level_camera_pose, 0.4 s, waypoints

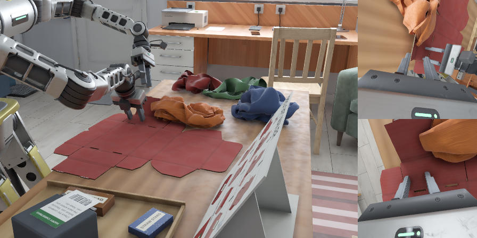R -150 516 1381, 19 88 43, 92 0 -40, 40. L -119 419 1490, 15 83 -54, -35 -47 -81, 35. Base. Camera 534, 0 35 93, 100 -1 0
R462629595519588543592500460040 L470605623515583446465453419035 B500500500

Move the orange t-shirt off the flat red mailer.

R463630595518589543592500460040 L470605623514583446465453419035
